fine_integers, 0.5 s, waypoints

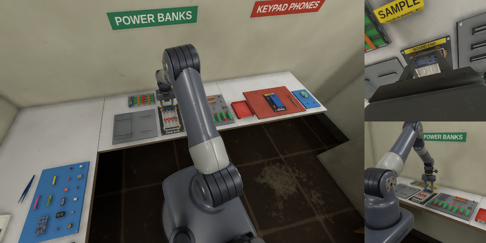R 610 38 824, -1 0 -100, -12 -99 0, 55. Base. Camera 9 132 1525, 53 -17 -83, -31 -95 0
61043,3797,82393,-31353,1854,143,5458,0,0,0

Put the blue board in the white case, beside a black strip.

61048,3633,82354,-31372,1716,158,5088,-5,-9,1
